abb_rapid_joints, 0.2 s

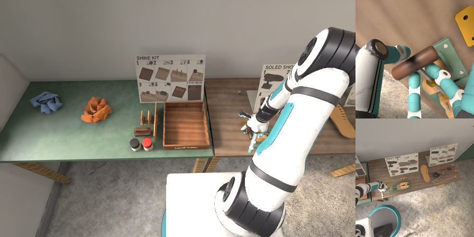R joints 31 41 118 0 21 59, 443 -229 76, 0 0 -100, 0 -100 0, 31, tips 0 -23 146, 112 -37 129, 14 19 146, -14 19 147, -113 -37 129. Torso joints 745. Base. Camera 12 183 917, 54 -1 -84, -3 -100 0
MoveAbsJ [30.9,41.2,117.6,0.2,20.8,58.7], vmax, fine, tool0;
g_MoveTo 31.0;
Set_thumb [0.0,-23.1,146.4];
Set_index [112.3,-36.6,129.4];
Set_middle [13.9,18.7,146.4];
Set_ring [-14.5,19.2,147.0];
Set_little [-112.7,-37.0,129.2];
Set_torso [744.6];
Set_base [0.0,0.0,0.0];

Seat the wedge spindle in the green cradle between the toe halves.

g_MoveTo 21.5;
Set_thumb [0.0,-18.1,146.4];
Set_index [112.4,-36.6,129.3];
Set_middle [11.0,15.8,146.4];
Set_ring [-10.5,14.3,146.0];
Set_little [-112.6,-37.0,129.2];
